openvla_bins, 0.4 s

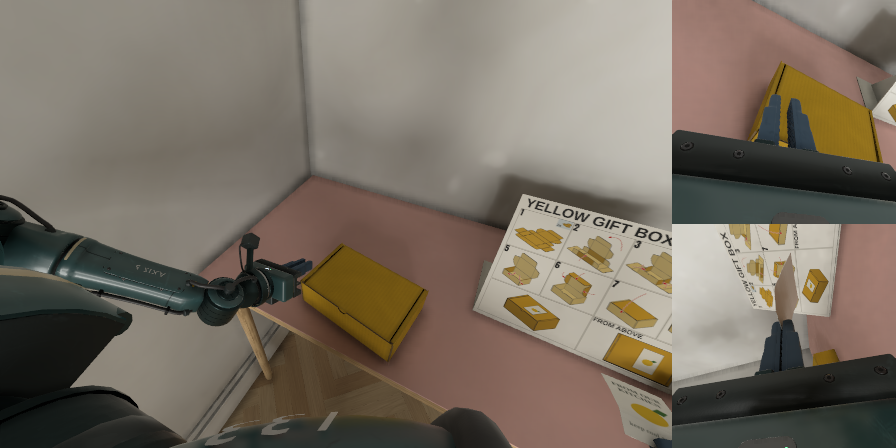R 432 298 359, 19 -56 81, -2 82 58, 0. L -72 92 618, 55 -16 82, 83 17 -53, 10. Base. Head 24 41. Camera 616, 0 -76 -65

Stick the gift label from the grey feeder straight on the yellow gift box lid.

66 101 161 129 131 131 1 148 115 132 87 120 135 23 128 128 128 128 128
